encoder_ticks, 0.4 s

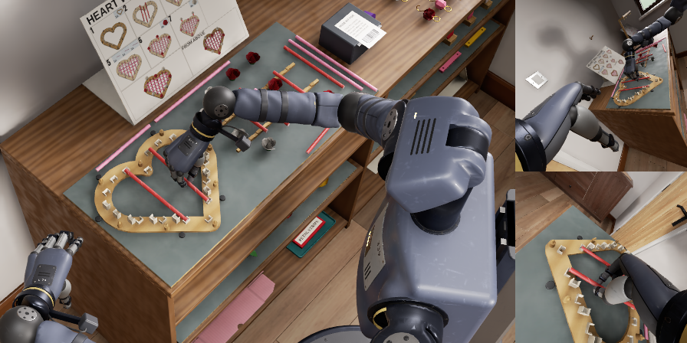R joints 15 42 -14 93 67 -68 -42, 519 -302 32, 3 -2 -100, 62 78 0, 0, tips 16 37 124, 16 55 125, 7 45 62, -10 43 56, -22 42 51. L joints 71 18 -46 45 108 -81 -70, 660 70 247, -3 -40 -91, -5 91 -40, 96, tips 15 12 123, 21 -106 124, 4 -106 125, -13 -107 122, -28 -104 102. Torso joints 710. Camera 296 711 1621, 3 -56 -83, -99 -14 5
2223,2528,1890,3111,2808,1272,1567,0,16,37,124,16,55,125,7,45,62,-10,43,56,-22,42,51,2854,2252,1522,2556,3276,1121,1253,96,15,12,123,21,-106,124,4,-106,125,-13,-107,122,-28,-104,102,710

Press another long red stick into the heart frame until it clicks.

2219,2518,1884,3088,2805,1288,1548,0,20,66,110,22,26,110,7,45,63,-10,43,56,-21,41,51,2855,2249,1522,2550,3276,1120,1250,96,15,12,123,21,-106,124,4,-106,125,-13,-107,122,-28,-104,102,709
